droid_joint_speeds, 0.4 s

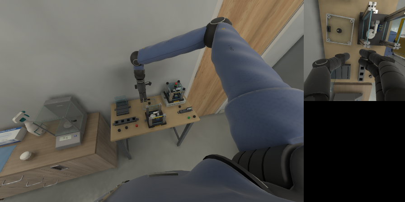R joints 99 26 -115 99 -70 6 -17, 754 -98 200, -4 -1 -100, -100 0 4, 25, tips 0 -25 176, 15 23 178, -15 23 178. Torso joints 894. Base. Head -14 48. Camera 135 -25 857, 64 -16 -75, -25 -97 0

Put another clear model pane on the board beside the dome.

[-0.02, -0.38, 0.04, -0.41, 0.00, 0.10, 0.00, 0.83, 0.000, 0.000, 0.000, 0.000, 0.000, 0.000, 0.000, 0.000, 0.000, -0.007, 0.000, 0.000, 0.000, 0.00, 0.00]
